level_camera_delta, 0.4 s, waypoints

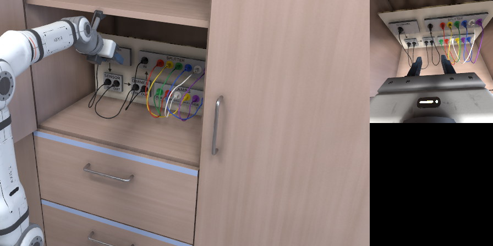R -208 406 1294, 30 56 77, 93 0 -36, 50. Base. Camera 655, 2 43 90, 100 -5 0

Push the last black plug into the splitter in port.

done
